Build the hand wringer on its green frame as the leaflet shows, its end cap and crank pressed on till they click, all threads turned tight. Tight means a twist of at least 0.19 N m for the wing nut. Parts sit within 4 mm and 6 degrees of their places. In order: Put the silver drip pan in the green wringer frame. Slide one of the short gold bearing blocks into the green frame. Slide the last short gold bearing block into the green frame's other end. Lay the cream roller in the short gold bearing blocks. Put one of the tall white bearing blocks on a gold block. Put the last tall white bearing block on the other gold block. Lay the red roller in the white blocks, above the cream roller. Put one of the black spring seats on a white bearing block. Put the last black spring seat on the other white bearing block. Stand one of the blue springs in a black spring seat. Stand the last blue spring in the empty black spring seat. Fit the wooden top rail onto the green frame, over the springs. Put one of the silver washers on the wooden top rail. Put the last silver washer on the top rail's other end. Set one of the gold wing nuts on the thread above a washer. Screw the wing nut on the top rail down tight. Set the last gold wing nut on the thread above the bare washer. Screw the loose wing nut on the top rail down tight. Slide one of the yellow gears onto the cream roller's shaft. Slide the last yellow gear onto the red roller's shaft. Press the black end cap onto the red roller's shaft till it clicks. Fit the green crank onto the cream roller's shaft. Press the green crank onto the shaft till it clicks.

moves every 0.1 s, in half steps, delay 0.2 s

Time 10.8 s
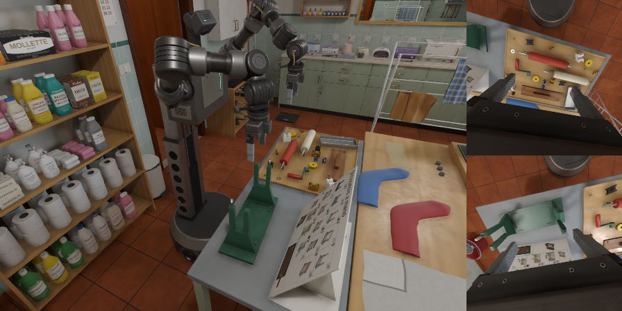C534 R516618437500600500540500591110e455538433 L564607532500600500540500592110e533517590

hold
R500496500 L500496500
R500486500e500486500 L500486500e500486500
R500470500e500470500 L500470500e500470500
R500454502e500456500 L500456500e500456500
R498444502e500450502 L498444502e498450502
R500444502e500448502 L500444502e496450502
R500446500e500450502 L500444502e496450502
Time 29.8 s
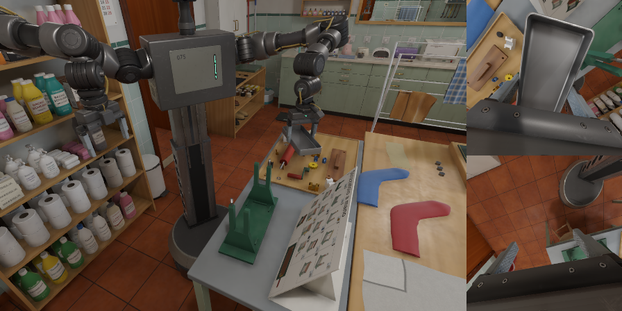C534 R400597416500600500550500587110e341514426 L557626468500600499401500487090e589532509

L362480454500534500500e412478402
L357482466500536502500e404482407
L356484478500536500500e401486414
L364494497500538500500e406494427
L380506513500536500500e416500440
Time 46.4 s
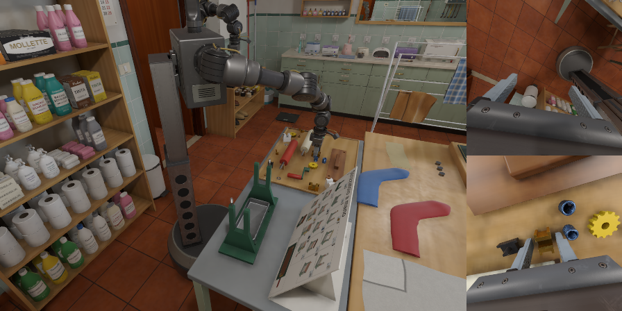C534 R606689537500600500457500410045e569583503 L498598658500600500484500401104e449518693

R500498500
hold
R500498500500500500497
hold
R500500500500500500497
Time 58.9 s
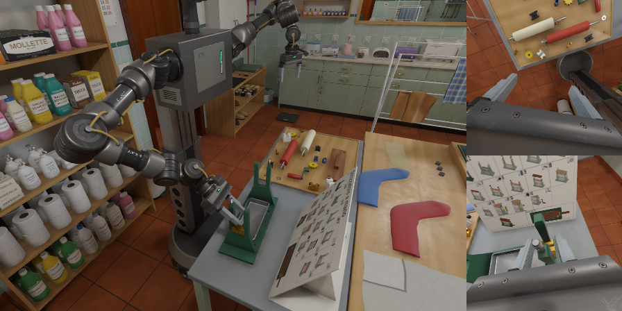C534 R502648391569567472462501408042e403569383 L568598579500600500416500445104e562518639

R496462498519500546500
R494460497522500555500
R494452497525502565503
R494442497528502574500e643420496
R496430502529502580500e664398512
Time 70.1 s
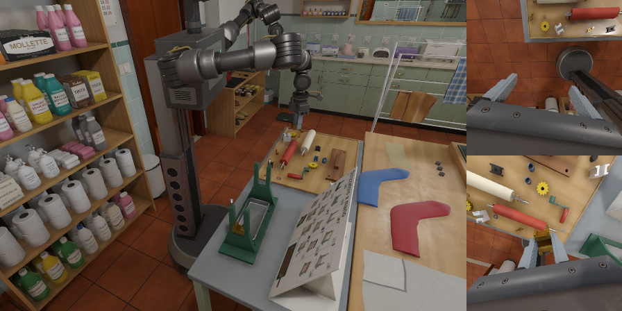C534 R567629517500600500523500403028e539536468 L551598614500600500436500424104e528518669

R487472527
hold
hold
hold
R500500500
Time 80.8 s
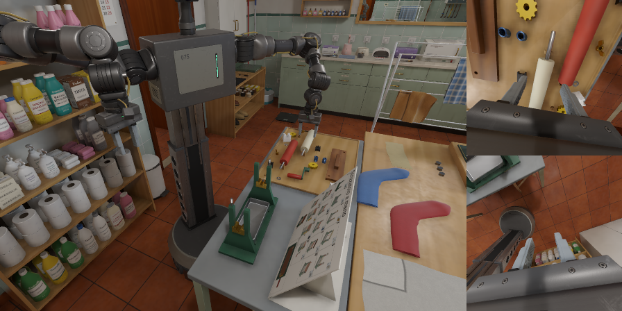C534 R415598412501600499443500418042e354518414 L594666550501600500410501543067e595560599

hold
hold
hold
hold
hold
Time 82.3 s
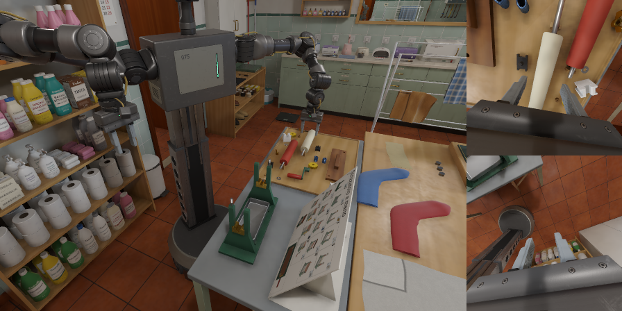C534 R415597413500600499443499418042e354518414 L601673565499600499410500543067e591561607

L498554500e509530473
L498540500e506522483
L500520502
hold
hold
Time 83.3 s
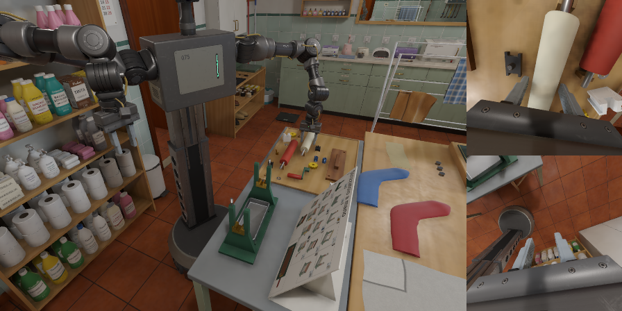C534 R415598412500600499443499418042e354518414 L602687565499600500410499543046e594567600

L500500500500500500490
L500500500500500500490
L500500500500500500490
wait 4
L500470500
L500438500
L499402494
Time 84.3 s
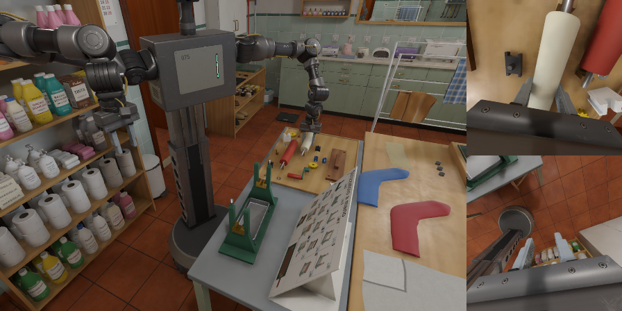C534 R415597412500600499443499418042e354518414 L602687565499600500410499543043e593566601

L496384483500498500500
L493374455500494500500
L490374426500492500500
L483388398500490500500
L475402380500488500500
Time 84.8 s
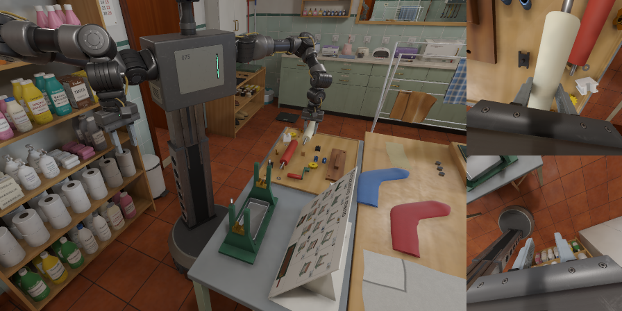C534 R415597412500600499443499418042e355518414 L601663561500600500409500541043e590559609

L462418371500488500500
Re500498500 L450424368500488500500e545472382
L438434368500490502500e539452368
L432440372500490500500e530428354
L421446375500490500500e517420345
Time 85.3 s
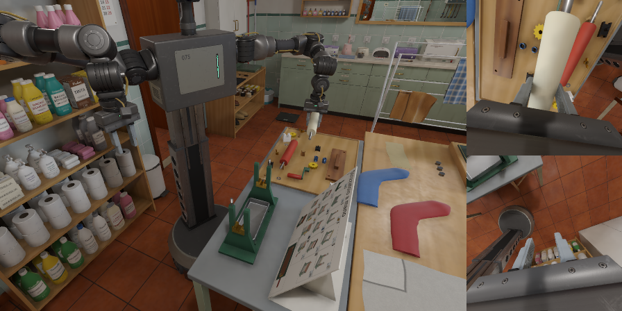C534 R415597412500600499443499418042e355518414 L593642532500600500405500531043e599554586

L413448380500490500500e505428348
L402452388500490500500e491442348
L395456396500490500500e477442348
L384458405500490500500e464440351
L379458412498490502500e450444358
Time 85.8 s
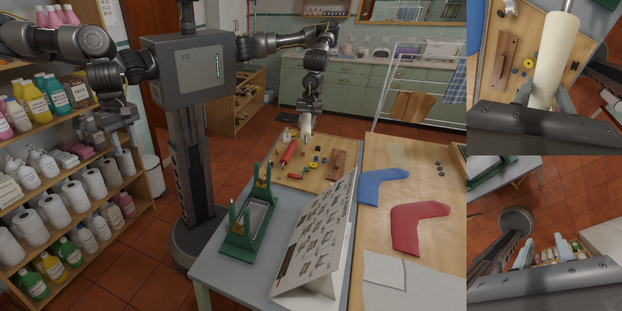C534 R415598412500600499443499418042e355518414 L573630504500600500403500522043e600538549

L368458421498490502500e439454362
L365458431500488502500e430456369
L363464444500488500500e425464377
L372468460500488500500e421468393
L394478476500490500500e433480416
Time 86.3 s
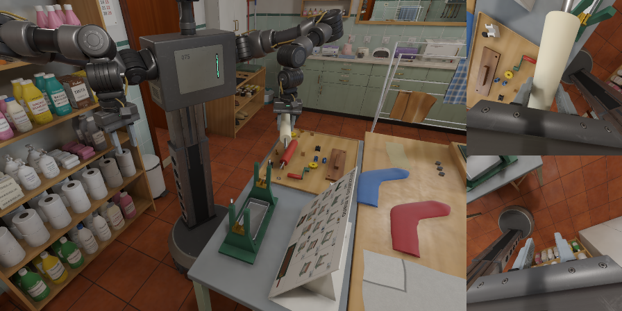C534 R415598412500600499443499418042e355518414 L543622484499600500401499513043e585527516

L422488491500492502500e450486444
L460496500e473494473
Le489496491
hold
L502496500
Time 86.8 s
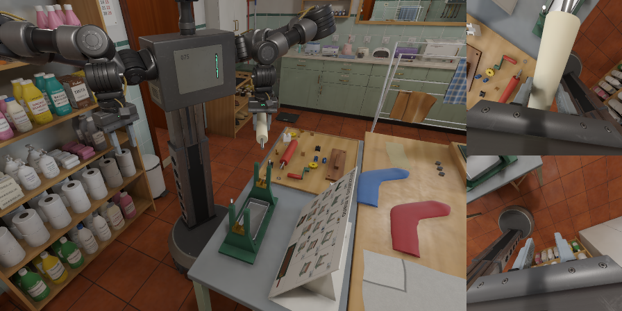C534 R414598412500600499443500418042e355518414 L523619480500600500400500506043e574524503

hold
B500500496
B500500483
B500500465
R496500502 B500500448
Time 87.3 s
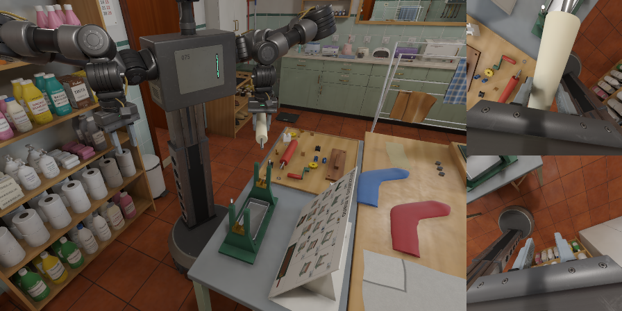C534 R414597412500600499443499418042e353518415 L523619479499600500400499507043e574524501

R492500501 L494494497 B500500437
B500500431
R494500501 B500500434
L500496502 B500500441
B500500455
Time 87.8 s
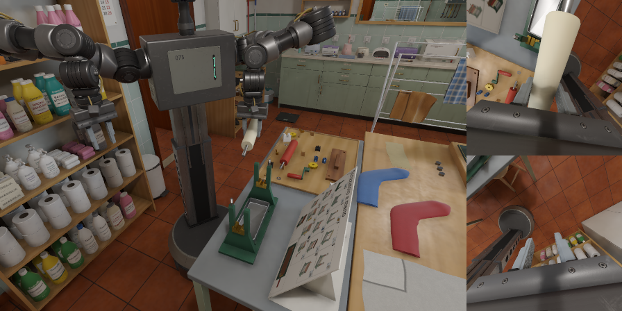C534 R389598421500600499427500431042e328518438 L509618464499600500404499527043e563524474

R506498503 B500500471
R506498501
R506500499 L504498502
hold
hold
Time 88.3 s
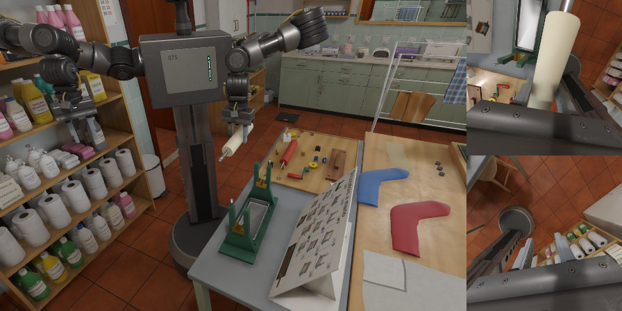C534 R375597428500600499420500440042e319518449 L500618457499600500407499538043e556524463

hold
hold
hold
hold
L502496500
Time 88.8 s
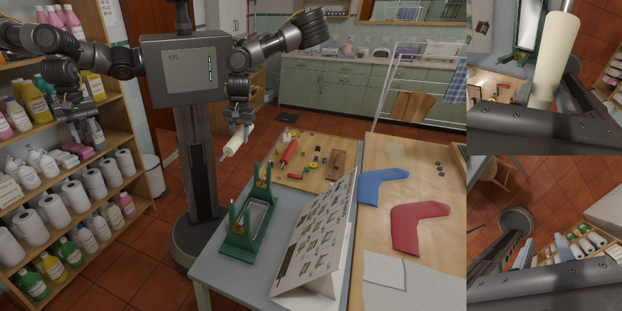C534 R376598428500600499420499440042e319518448 L501619458499600500407499538043e557524464

hold
hold
L498524502
L496550500
L498546502
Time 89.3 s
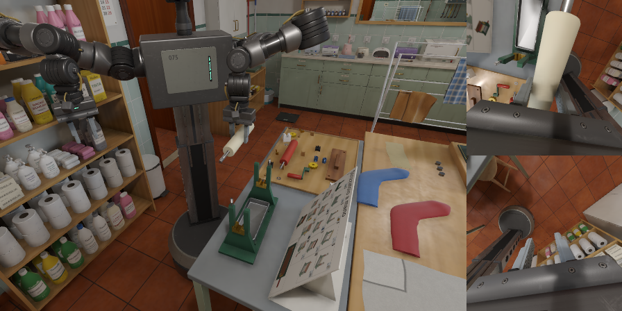C534 R376598428500600499420499440042e320518448 L501619458499600500407499538043e557525463

L498520500
hold
hold
hold
hold
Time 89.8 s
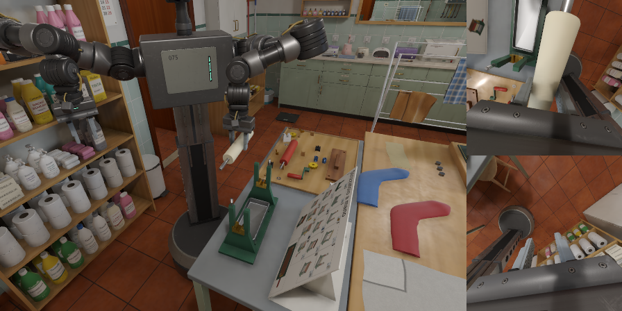C534 R376598428500600499420499440042e319518448 L500626457499600500407499538043e556531461

hold
hold
hold
hold
hold
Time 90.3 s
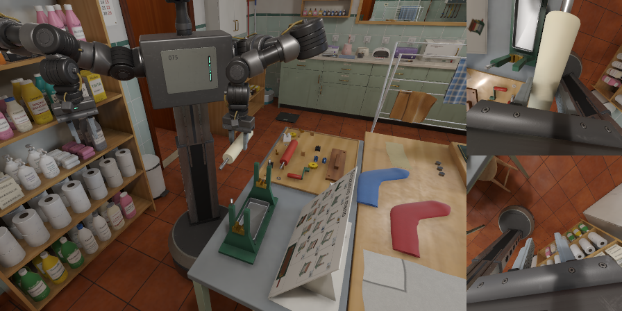C534 R376598428500600499420499440042e319518448 L500626457499600500407499538043e556531461

L509496475
L516496445500502500500
L525496416
L527496406
L529496399e494500497
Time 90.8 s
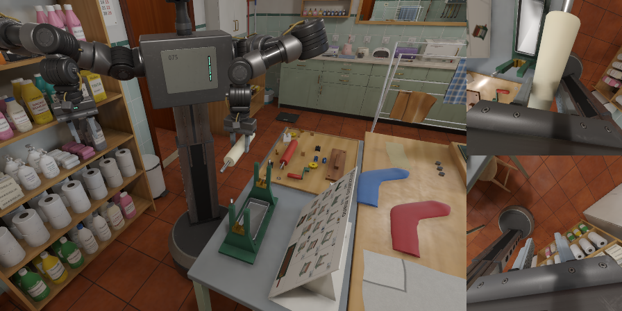C534 R376598428500600499420499440042e319518448 L503626449499600501408499539043e557532461

L529498399e485500492
L527504400496500498500e479504488
L526516408e476516483
L520546428e476534479
L513574453
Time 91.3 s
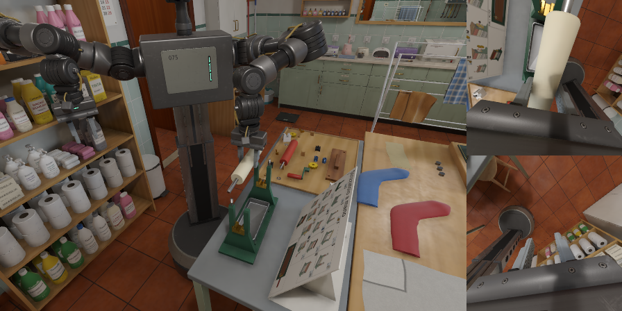C534 R376598428500600499420499440042e319518448 L510628425500600500408500539043e554534459

L506596481
L501600494
L500598502
L498590504
L498572504
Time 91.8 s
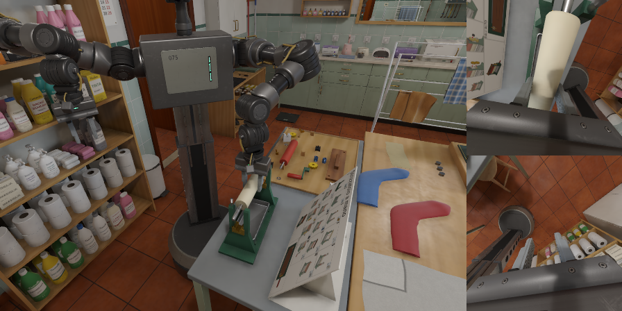C534 R376598428500600499420499440042e319518448 L512650419500600500408500539043e550549455

L498554504
L498534502
L500524502
L500520502
L500518502
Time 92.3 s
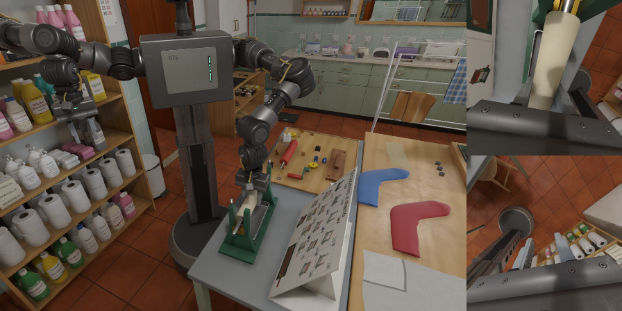C534 R376598428500600499420499440042e319518448 L511663419500600500408500539043e549559454

L500510500
hold
hold
hold
L500500502500500500515
hold
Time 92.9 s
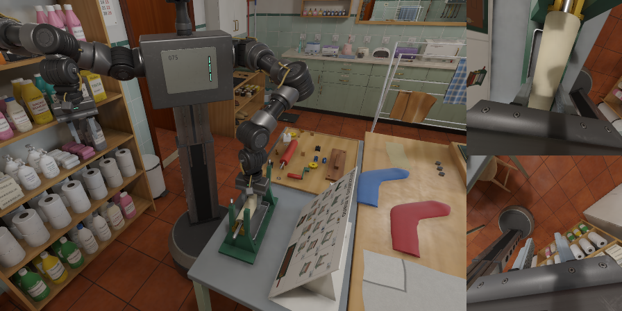C534 R376598428500600499420499440042e319518448 L511666419500600500408500539043e548562454

hold
hold
L500496502
L500476500
L500450500
L500418500e512434503
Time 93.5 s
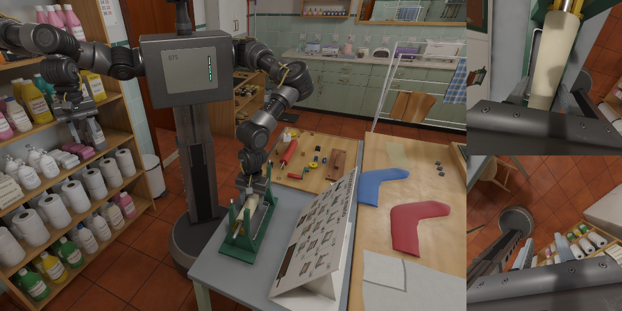C534 R376598428500600499420499440042e319518448 L511666419500600500408500539058e548561454

L500394502
L500372500
L504362502500500500487
L523366513500496500500
L549386528502492500500
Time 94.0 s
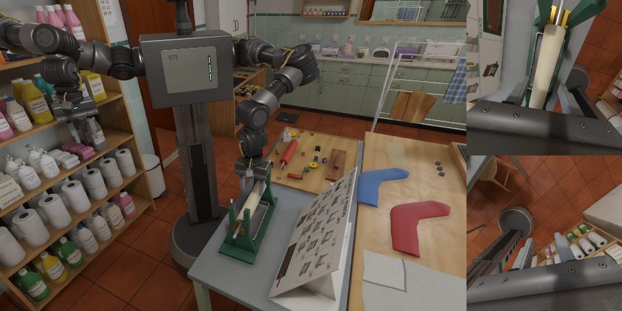C534 R376598428500600499420500440042e320518448 L511643419500600499408500539058e552542456

L585428548502486500500
L616468561502480500500e600472576
L631500571502478500500e607494584
L633512571502478500500e605506590
L631522571500478500500e598516593
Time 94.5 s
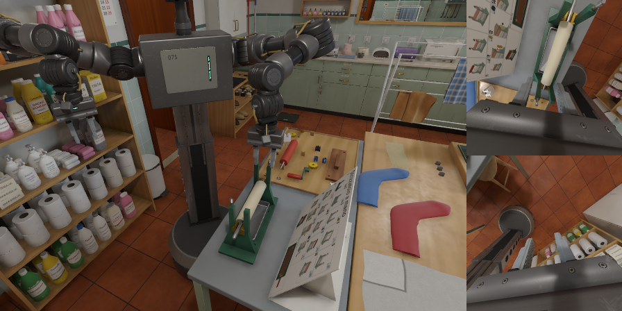C534 R376598428500600499420500440042e319518448 L528624428500600499404500529045e571531471

L629528571500476500500
L627536569500476500500
L623540568502478500500
L625548568502478500500
L623556566500480500500e552534592
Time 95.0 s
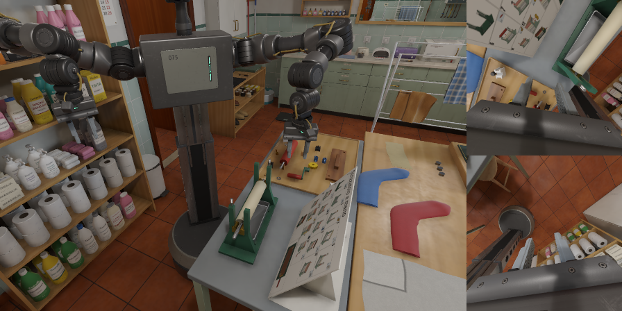C534 R376598428500600499420500440042e319518448 L559630445499600499401500510045e592537494

L620564564500480498500e541540581
L614570561500480498500e536552576
L606582558500480498500e530564570
L597594553500482500500e520562553
Re500502500 L578602541500488500500e511562531
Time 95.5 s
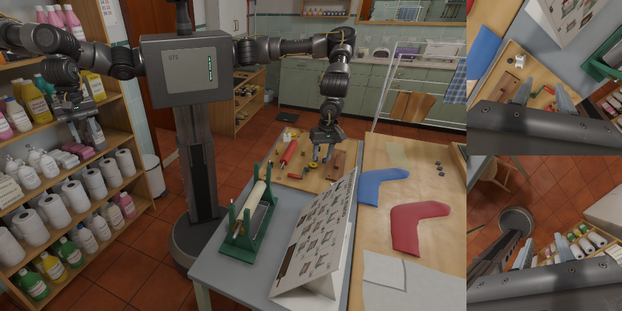C534 R376597428500600499420500440042e319518448 L588645461499600500400499493045e602549514

L557604531500490500500e503562512
L532588518498494498500
L513564508
L502536500
hold
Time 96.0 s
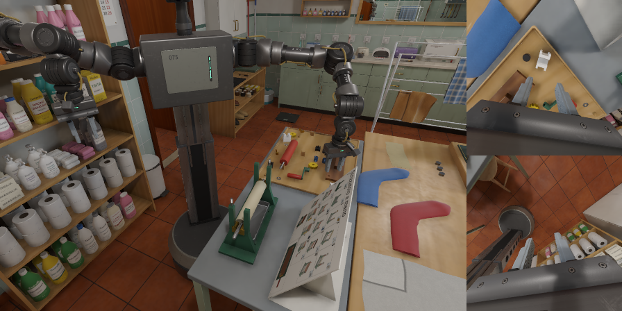C534 R376597428500600499420499440042e319518448 L603668469499600500401499484045e603561517

hold
hold
hold
hold
L500500500
hold
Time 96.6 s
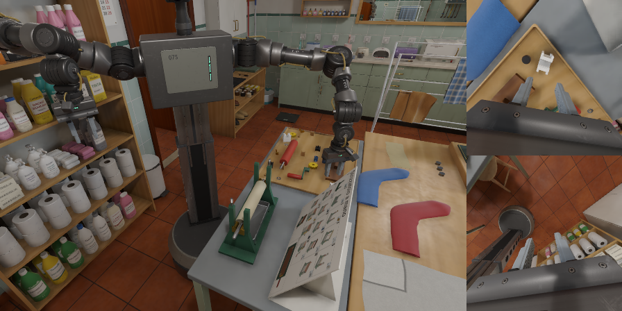C534 R376598428500600499420499440042e319518448 L603671469500600500401500484045e603562517

hold
L506492485500506500500
L512488469500510500500
L512494461500512500500
L512506467502512500500
L506510481
L503506492500504500500
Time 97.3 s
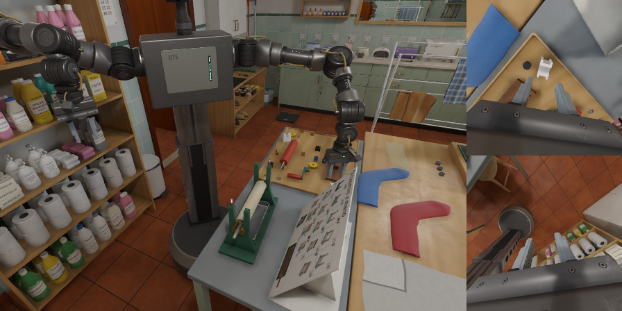C534 R376598428500600499420499440042e319518448 L605669464500600500400500490045e601562511

hold
hold
hold
hold
hold
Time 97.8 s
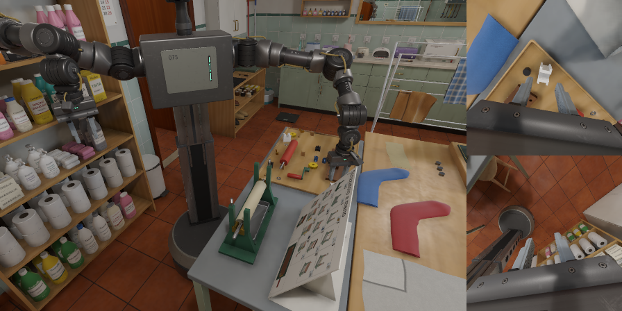C534 R376597428500600499420499440042e319518448 L606671462500600500400500493045e601563510

hold
hold
hold
L500522500
L500544500
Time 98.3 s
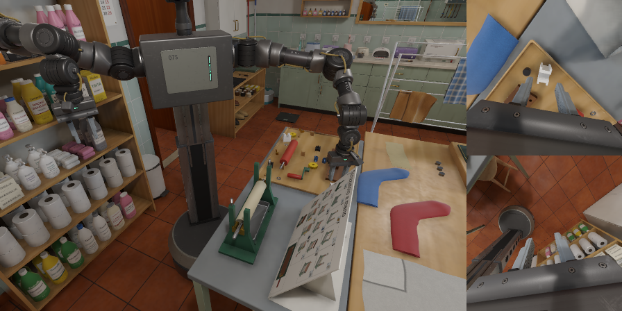C534 R376598428500600499420499440042e319518448 L606671462500600500400500493045e601563510

L500556500
L502548500
L500536500
L500526500
L500514500
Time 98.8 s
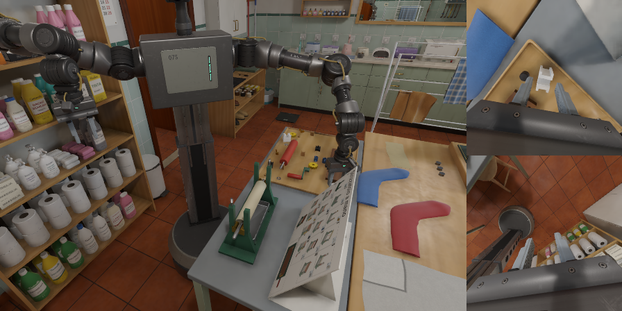C534 R376598428500600499420499440042e319518448 L606680462500600500400500493045e599570507

hold
hold
L500500500500498500460
L500500500500498500460
L500500500500500500460
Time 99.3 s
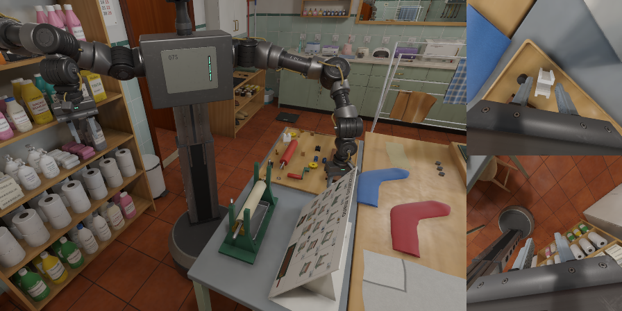C534 R376598428500600499420499440042e319518448 L606683462500600500400500493045e598571506

L500498500500500500461
hold
hold
L500500500
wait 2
L500468500
L498434500
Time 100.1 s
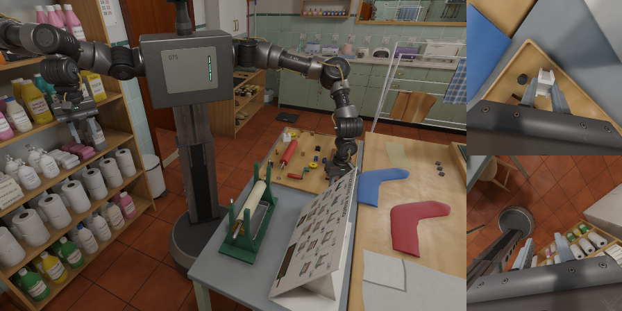C534 R376598428500600499420499440042e319518448 L606683462500600500400500492027e598571506

L489396493498498500500
L475378485500494500500
Re500502500 L453368471500486500500e506428505
L434372456502480500500
L414386444502476500500
